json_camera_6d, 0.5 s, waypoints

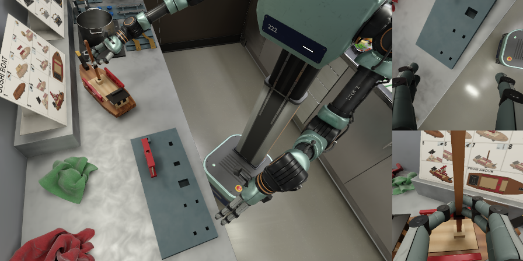R -456 -311 1061, -72 69 -7, -66 -66 35, 5, tips 0 -10 145, 12 13 146, -12 13 146. L 118 220 728, -40 53 75, 60 -47 65, 126, tips 0 75 145, 12 -74 147, -12 -74 147. Base. Camera 926, 8 -56 -83
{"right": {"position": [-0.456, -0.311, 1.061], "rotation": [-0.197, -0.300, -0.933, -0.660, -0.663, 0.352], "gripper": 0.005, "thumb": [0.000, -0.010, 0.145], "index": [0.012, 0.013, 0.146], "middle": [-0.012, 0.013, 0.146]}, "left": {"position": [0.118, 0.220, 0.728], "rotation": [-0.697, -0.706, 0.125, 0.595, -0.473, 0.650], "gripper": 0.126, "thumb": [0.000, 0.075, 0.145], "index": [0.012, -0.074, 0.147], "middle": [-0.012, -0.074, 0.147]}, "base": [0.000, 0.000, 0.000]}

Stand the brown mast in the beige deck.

{"right": {"position": [-0.458, -0.301, 1.075], "rotation": [-0.197, -0.300, -0.933, -0.661, -0.663, 0.353], "gripper": 0.000, "thumb": [0.000, 0.011, 0.134], "index": [0.012, -0.004, 0.138], "middle": [-0.012, -0.005, 0.137]}, "left": {"position": [0.118, 0.220, 0.728], "rotation": [-0.697, -0.706, 0.125, 0.595, -0.472, 0.650], "gripper": 0.126, "thumb": [0.000, 0.075, 0.145], "index": [0.012, -0.074, 0.147], "middle": [-0.012, -0.074, 0.147]}, "base": [0.000, 0.000, 0.000]}
